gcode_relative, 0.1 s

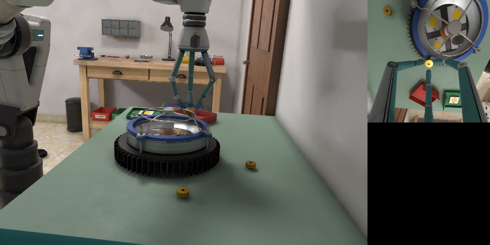R 586 -112 113, 0 1 -100, -90 43 0, 28, tips 0 -20 199, 18 10 199, -18 10 199. Base. Camera 612 -910 294, -5 96 -28, 100 7 4

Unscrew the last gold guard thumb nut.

G91 G1 X0.0 Y0.0 Z0.0 A0.0 B0.3 C-12.3 S28.1
